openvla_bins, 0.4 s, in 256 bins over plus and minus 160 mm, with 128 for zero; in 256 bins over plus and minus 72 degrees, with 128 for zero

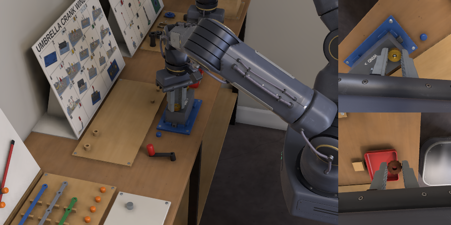R 114 -225 1827, -2 80 60, 96 17 -20, 26. L 21 -21 1617, -2 80 59, -88 27 -40, 23. Base. Camera 1010, 1 -81 -59

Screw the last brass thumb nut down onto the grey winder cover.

128 128 128 128 128 128 39 128 128 129 128 128 128 87 128 128 128
